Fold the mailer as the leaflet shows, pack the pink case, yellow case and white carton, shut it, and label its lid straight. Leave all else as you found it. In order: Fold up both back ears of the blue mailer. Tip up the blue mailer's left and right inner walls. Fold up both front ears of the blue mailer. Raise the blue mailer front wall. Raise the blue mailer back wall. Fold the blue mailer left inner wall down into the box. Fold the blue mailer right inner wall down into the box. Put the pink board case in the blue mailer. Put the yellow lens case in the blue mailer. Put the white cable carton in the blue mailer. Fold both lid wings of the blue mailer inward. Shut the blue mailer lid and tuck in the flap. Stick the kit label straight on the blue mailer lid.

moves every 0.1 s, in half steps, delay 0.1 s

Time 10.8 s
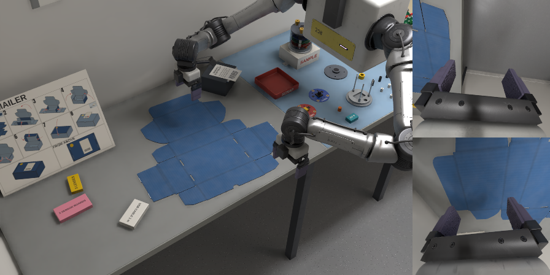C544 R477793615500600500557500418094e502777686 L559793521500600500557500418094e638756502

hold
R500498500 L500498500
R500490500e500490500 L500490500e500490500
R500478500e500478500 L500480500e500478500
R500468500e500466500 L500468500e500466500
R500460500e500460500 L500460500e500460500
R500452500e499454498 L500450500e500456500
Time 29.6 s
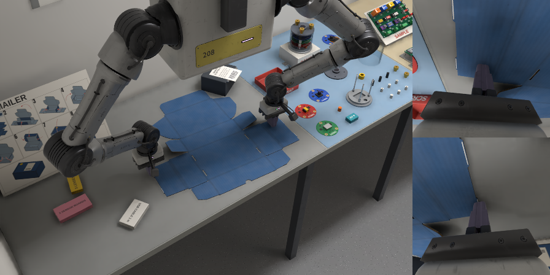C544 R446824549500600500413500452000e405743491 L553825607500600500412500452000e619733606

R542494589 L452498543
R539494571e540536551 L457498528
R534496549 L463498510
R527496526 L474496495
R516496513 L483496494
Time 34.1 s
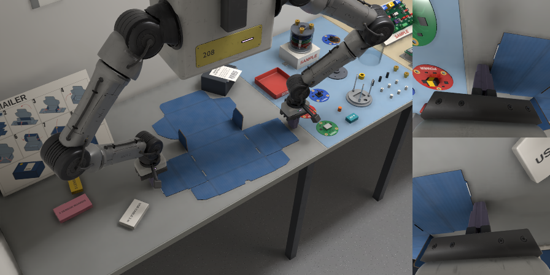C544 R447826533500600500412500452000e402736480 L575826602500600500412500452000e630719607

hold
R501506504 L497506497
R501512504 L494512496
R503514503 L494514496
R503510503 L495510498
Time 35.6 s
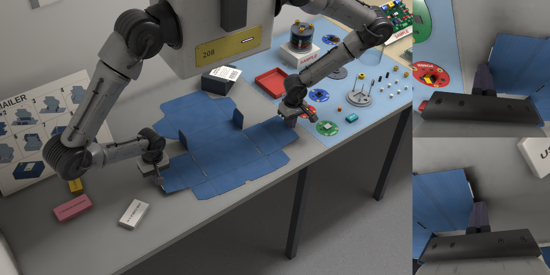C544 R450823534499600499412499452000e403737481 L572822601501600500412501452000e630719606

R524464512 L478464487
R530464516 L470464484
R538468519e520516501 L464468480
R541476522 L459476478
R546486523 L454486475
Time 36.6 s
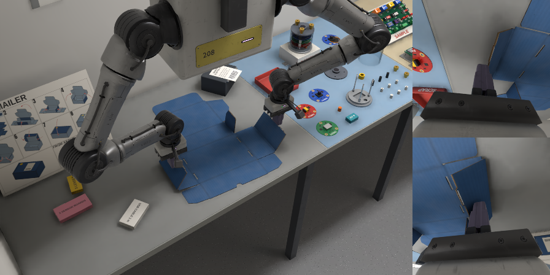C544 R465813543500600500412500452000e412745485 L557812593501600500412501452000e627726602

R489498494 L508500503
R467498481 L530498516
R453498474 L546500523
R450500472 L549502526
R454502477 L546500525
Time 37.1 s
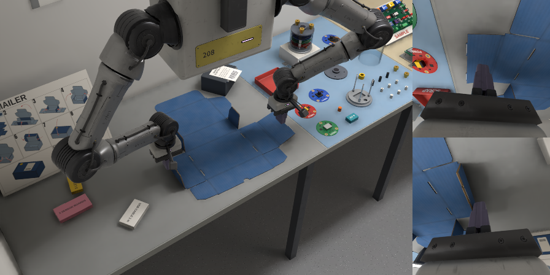C544 R458812539500600500412500452000e406739482 L564813596500600500412500452000e630719606

R464500475 L541500516
R496500463 L535500484
R530500445 L530500445
R561504426 L527504405e515502451
R579512421 L521512390
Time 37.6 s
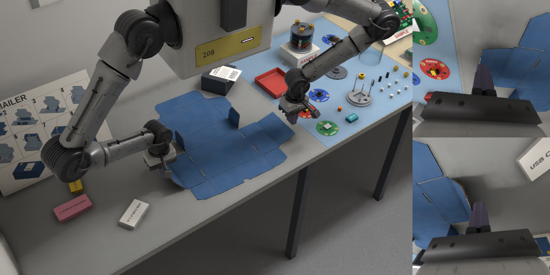C544 R460813527500600500412500452000e405735475 L573813588500600500412500452000e634714603

R592530440 L495532390
R595548469 L471548406
R570558498 L463558439
R546566514 L473554474
R534558527 L495532504
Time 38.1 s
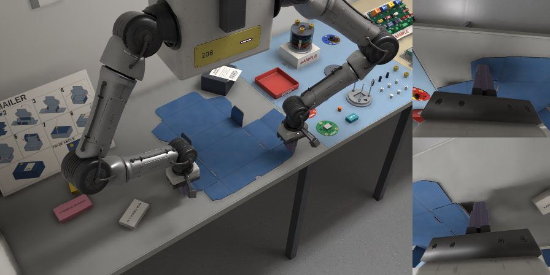C544 R476822516499600500412499452000e419742472 L567825566500600500412499452000e629727587

R522534534 L506508515
hold
hold
L501500502
hold
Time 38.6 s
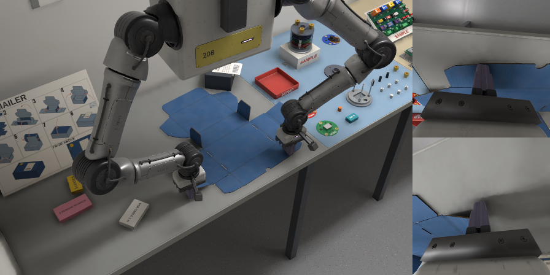C544 R480826520500600500412500452000e422744474 L567826568500600500412500452000e628728587

hold
hold
hold
L501500504
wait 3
R492498512500494500500 L507490529500496500500
R485496517500488500500 L515480561500488500500
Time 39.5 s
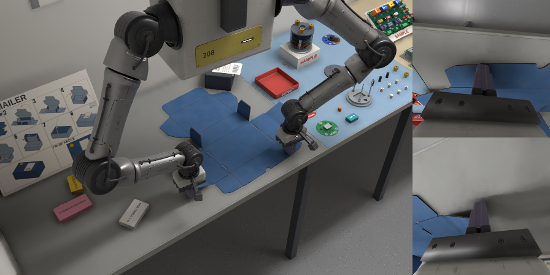C544 R480826520500600500412500452000e422744474 L568826568500600500412500452000e629727589

R479496523500482500500e500494494 L523468596503482501500
R477494529502478499500e500494496 L527464612502480499500
R475494534502480499500 L532468625500482500500
R473496541503486501500 L531478627500486500500
R472498548503492501500 L533488627
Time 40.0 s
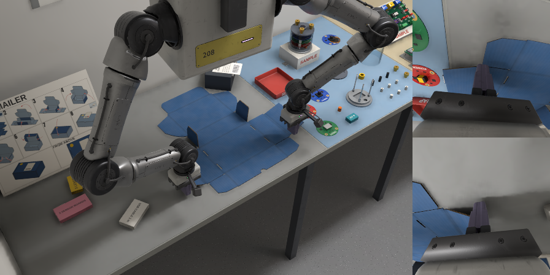C544 R474824523500600499421500439000e421743473 L574818594500600500420500439000e632714609

R475498546 L535496620
R475500546 L531504610
R480500547 L524512594
R488502539 L511530560
R496502534 L501542530
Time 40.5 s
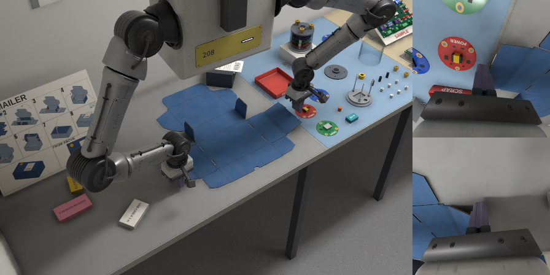C544 R469823530500600499422499437000e418743476 L581818619500600500421500438000e631708618

R502504527 L494534507
R507504527 L493514498
R509502529 L493502498
R510502530 L496498501e503506490
R503504523502502499500 L497498499
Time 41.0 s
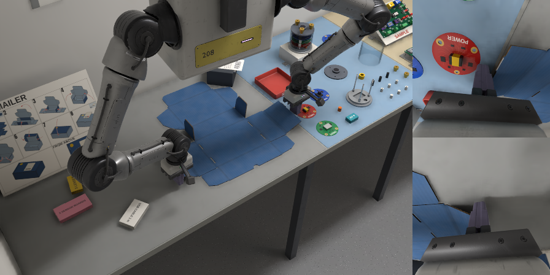C544 R470823533500600499422499437000e419745478 L579825621500600500421500438000e629714617

R491504516 L494498491500502500500
R477502511502504499500 L488498485500504500500
R462502508502506499500 L481500475500506500500
R452500504502508499500 L476500462500508500500
R447500497500510500500 L473500455501508502500
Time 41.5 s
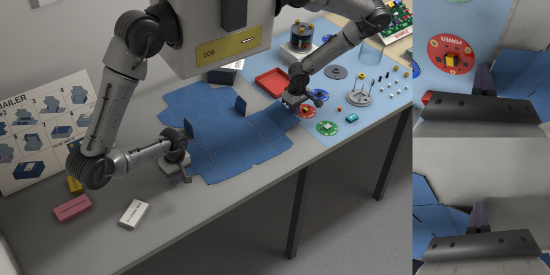C544 R465824534500600500420500440000e414743479 L577825617500600501419501441000e629716614

R444500494500510500500 L469502450499510503500
R442500495500510500500 L467502449498510501500
R444500494500510500500 L467502449500510500500
R448500493500510500500 L467502451500510500500
R453500495500510500500 L472500455498508501500
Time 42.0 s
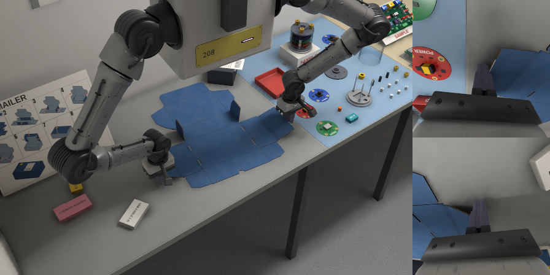C544 R451824532500600500415500447000e404736479 L570825605500600501415501448000e628722608

R459500499500508500500 L474500463498506501500
R470500501 L481502473501504502500
R482498498500504500500 L486500480501504502500
R497490503 L486490486
R507480508 L483478490
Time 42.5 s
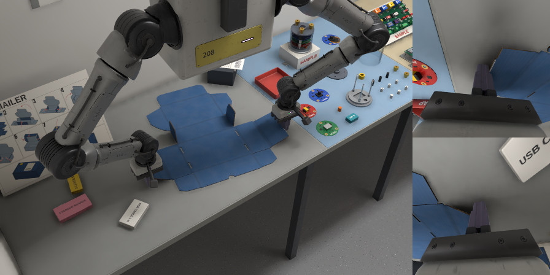C544 R444823531500600500413500451000e399733479 L566825598500600501412501452000e627725604

R516474513 L476468488498500501500
R521472515 L470464484
R526472518 L465466482e497508488
R530472520 L461472479
R535476523 L461478477
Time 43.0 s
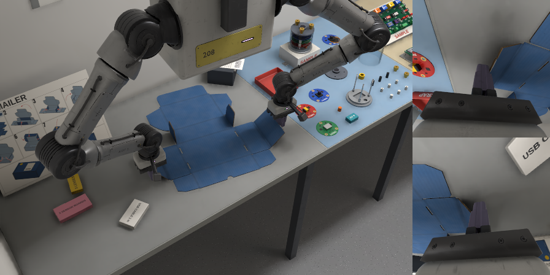C544 R449816534500600500413500452000e400734479 L560816595500600501412501452000e627725603

R537482524 L459484478
R537488522 L459488478
R533492519 L461494479
R525496514 L470498484
L484500491
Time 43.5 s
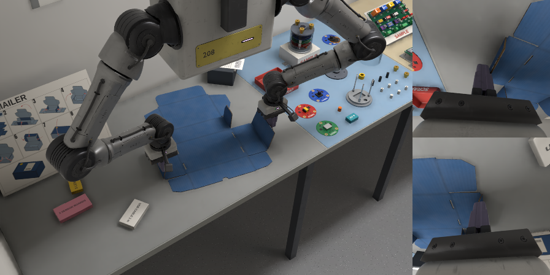C544 R458813539500600500412500452000e406740482 L550813590500600501412500452000e623731599

R487498494 L509500505
R465498482e477474481 L533498517
R453498474 L547498526
R453500474 L550500528
R454500477 L546502525
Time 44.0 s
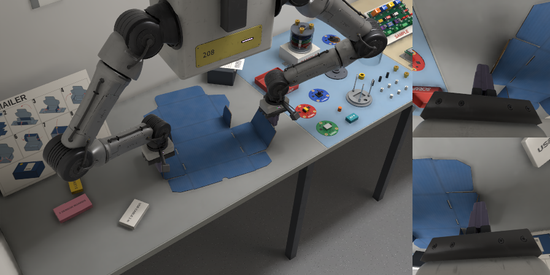C544 R452812536500600500412500452000e401734479 L556812593500600500412500452000e627725603

R463500476 L539500517
R495500461 L534500482
R530500445 L530500445
R563504426 L528504407
R581512423 L521512390e510510434
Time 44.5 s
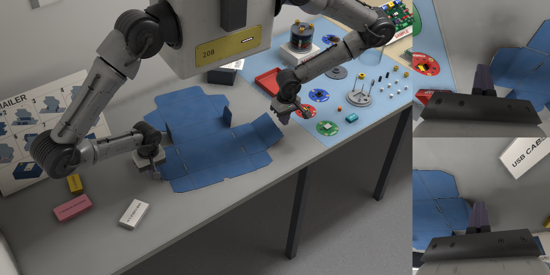C544 R450812526500600500412500452000e400729473 L566812589500600500412500452000e632720601

R595532441 L497532389
R595548469 L474550403
R570558498 L464558441
R539554510 L468554474
R515534511 L482534492
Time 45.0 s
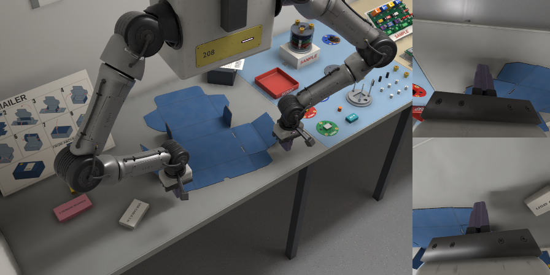C544 R471823516500600500412500452000e416739471 L563823566500600500412500452000e626731585

R504512505
hold
L501500502
hold
hold
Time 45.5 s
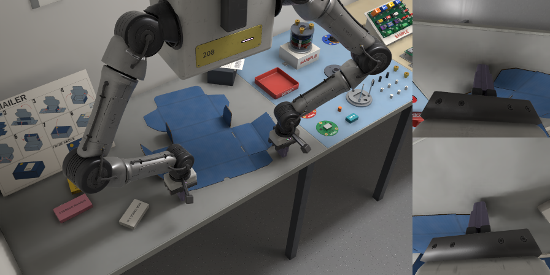C544 R472826517500600500412500452000e417740472 L561826566500600500412500452000e625732584

hold
hold
L502500499
L501500497
hold
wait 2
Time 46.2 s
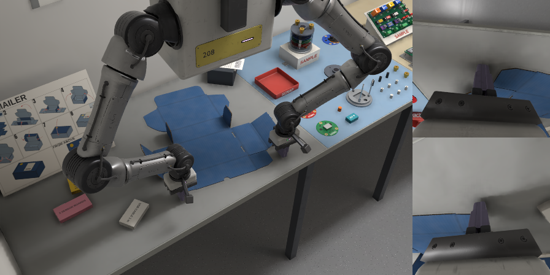C544 R472826517500600500412500452000e417740472 L561826565500600500412500452000e625732584

R478500511500506500500 L476500494500502500500
R459500521500514500500 L447498487500504500500
R442500534500516500500 L413498476500506500500
R447502540500514500500 L396498472500508500500
R464502544500510500500 L389498469500510500500
